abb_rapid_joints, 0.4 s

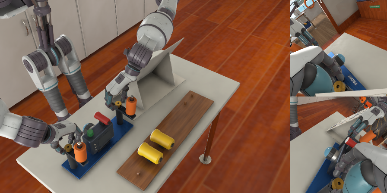R joints 90 77 -108 108 120 -49 -81, 478 -368 155, 1 0 -100, 0 100 0, 30, tips 21 32 153, 34 82 154, 8 82 154. L joints 75 34 -90 109 87 -53 -36, 479 -68 155, 0 2 -100, 25 97 1, 27, tips 22 -34 152, 34 -80 154, 9 -81 154. Torso joints 557. Base. Camera 1124 -718 1080, -43 57 -70, 80 60 0
T_ROB_R: MoveAbsJ [89.6,77.3,-108.4,107.6,119.8,-49.4,-80.6], vmax, fine, tool0;
T_ROB_R: g_MoveTo 29.6;
T_ROB_R: Set_thumb [20.7,32.2,153.2];
T_ROB_R: Set_index [34.2,82.0,154.0];
T_ROB_R: Set_middle [8.4,82.5,154.2];
T_ROB_L: MoveAbsJ [75.1,34.3,-89.8,109.2,87.3,-53.2,-36.3], vmax, fine, tool0;
T_ROB_L: g_MoveTo 26.5;
T_ROB_L: Set_thumb [22.0,-33.8,152.5];
T_ROB_L: Set_index [33.7,-80.5,154.0];
T_ROB_L: Set_middle [8.6,-81.0,153.8];
Set_torso [557.4];
Set_base [0.0,0.0,0.0];

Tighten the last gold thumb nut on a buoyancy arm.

T_ROB_R: MoveAbsJ [90.8,68.7,-107.7,100.9,120.2,-71.4,-106.7], vmax, fine, tool0;
T_ROB_R: g_MoveTo 29.8;
T_ROB_R: Set_thumb [21.2,32.3,153.2];
T_ROB_R: Set_index [34.2,82.3,153.9];
T_ROB_R: Set_middle [9.2,82.8,154.2];
T_ROB_L: MoveAbsJ [66.3,37.9,-83.6,119.7,51.4,-53.9,14.7], vmax, fine, tool0;
T_ROB_L: g_MoveTo 29.0;
T_ROB_L: Set_thumb [22.0,-32.8,152.5];
T_ROB_L: Set_index [33.7,-82.4,154.0];
T_ROB_L: Set_middle [8.6,-83.1,153.8];
Set_torso [556.6];
Set_base [-0.1,0.1,0.0];
